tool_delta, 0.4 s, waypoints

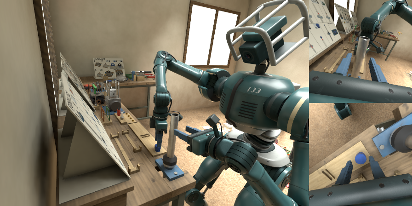R 46 425 666, 0 100 1, 14 1 -99, 44. L 121 281 517, -55 14 82, 83 0 56, 46. Base. Camera 488, 2 33 94, 100 -7 0

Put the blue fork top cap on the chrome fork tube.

R501502524500500500500 L499501542499500500500 B500500500
